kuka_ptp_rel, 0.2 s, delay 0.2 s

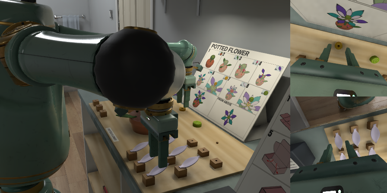R joints 120 72 -125 140 108 -90 92, 338 -289 77, 1 0 -100, -1 100 0, 42. L joints 86 11 -79 52 108 -107 -105, 626 110 45, 1 2 -100, 1 -100 -2, 46. Torso joints 279. Base. Camera 97 -823 434, 34 88 -32, 93 -36 -1

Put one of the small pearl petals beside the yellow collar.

L: PTP_REL {A1 -0.25, A2 -0.04, A3 0.04, A4 -0.24, A5 -0.32, A6 0.31, A7 -0.33}
